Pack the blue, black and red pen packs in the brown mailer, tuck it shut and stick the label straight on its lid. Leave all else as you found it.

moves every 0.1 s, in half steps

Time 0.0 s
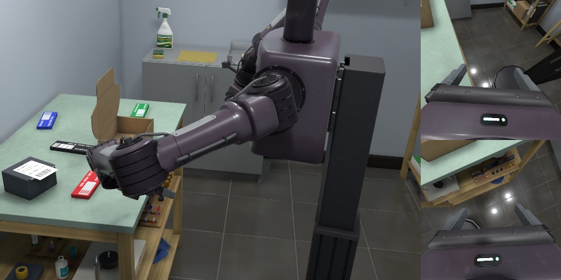C526 R517672668463591521542496590110e588548643 L464688550546560565584495446110e466611445

R501498498 L501498498500500500476
L489504472495492504500
L471514428488482506500
L460518400484476508500
L457518395481474508500
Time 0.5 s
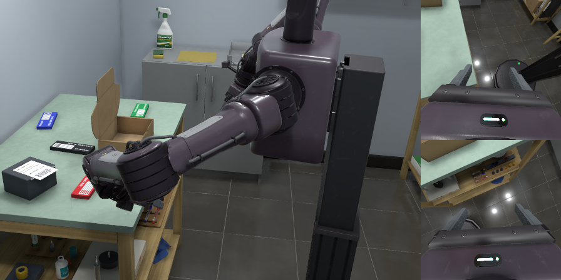C526 R517672668463591521542496590110e588548643 L458691538536567565590494456086e472609436

L455520396480474510500
L455520396480474510500
L456520396481474508500
L455520396481474508500
L458520396480474510500
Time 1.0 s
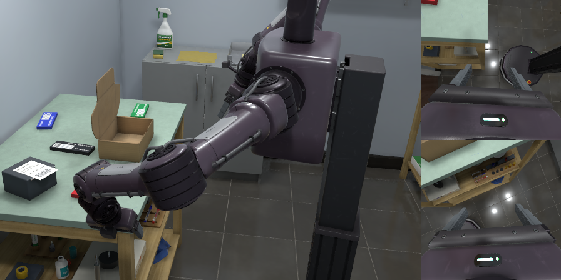C526 R517672668463591521542496590110e588548643 L445697506512582556599497484086e484604422

L458518396480474510500
L468512423487482508500
L485504466495492504500
hold
hold
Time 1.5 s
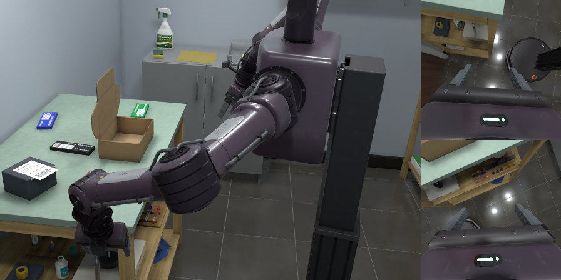C526 R517672668464591521542496590110e588548643 L439700493503586550600500495086e489601418

hold
hold
hold
L504498498
hold
hold
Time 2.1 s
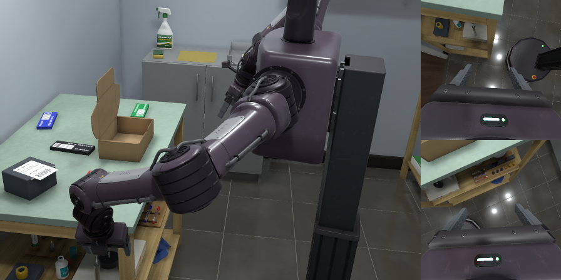C526 R517672668464591521542496590110e588548643 L439699493503586550600500495086e490601418

hold
R503494500 L503494500e496492502
R503480500e499482502 L503480500e495476504
R502462497e500466500 L500462500e496464502
R502452497e501458498 L501452498e499460502
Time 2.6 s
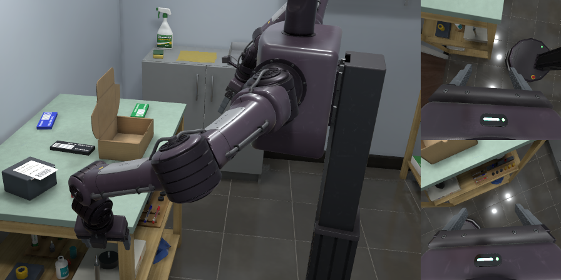C526 R517667668464591521542496590110e588544642 L439695493503586550600500495086e489597418

R503450500e500456497 L504452498e500458500
R503454500e498458499 L503454500e499460502
R501466498e497466508 L500464500e495462504
R501484498e496482512 L501484498e494476505
hold
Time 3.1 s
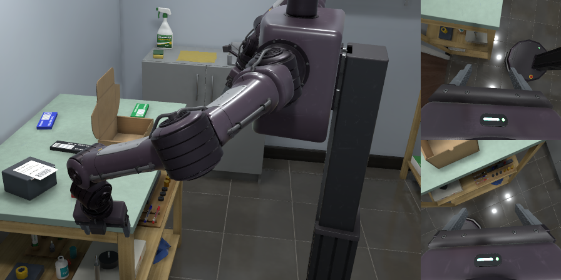C526 R517657667464591521542496590110e588534643 L439685493503586550600500495086e489586418

hold
hold
L503496500
hold
B503497499
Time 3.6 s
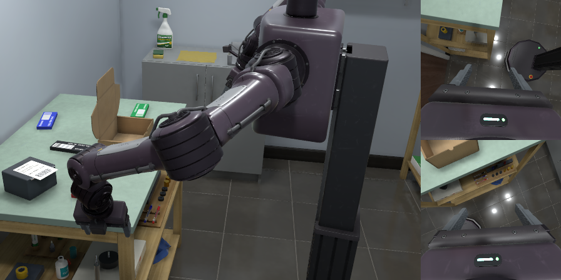C526 R517657667464591521542496590110e588534643 L440685493503586550600500495086e489586418

B508490498
B515481497
B522473495
B529466493
B533460492
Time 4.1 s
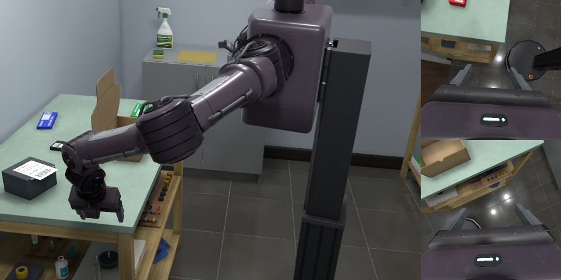C526 R513657684464591522544496590110e583534656 L432685512504586550600500493086e481587433

B537456492
R503498500 B539453491
B541451491
B541450491
B541450491
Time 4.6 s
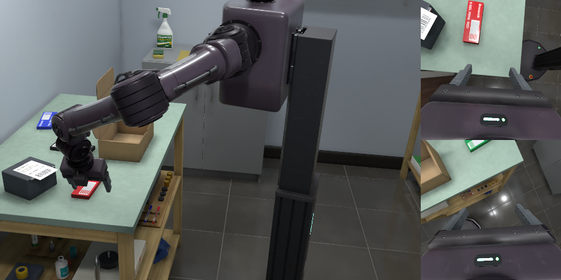C526 R504657718465591523547496588110e574534687 L417685548505586550599500489086e465586467

B539452491
B536456491
B532462492
B527468494
B521475495
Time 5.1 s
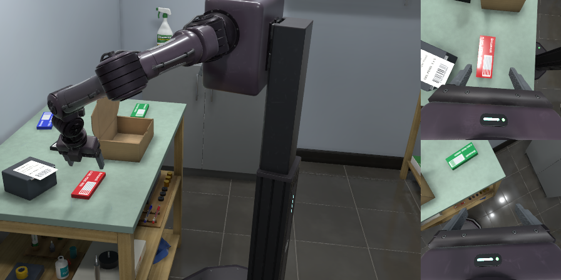C526 R499658746465591524550496587110e567534713 L407685579507587549599500486086e451586497

B514483497
B507491498
hold
hold
hold
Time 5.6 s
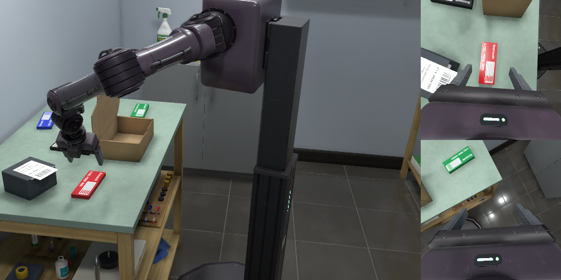C526 R499657750465591524550496586110e566534719 L406685582507586550599500486086e449586503

hold
hold
hold
hold
hold
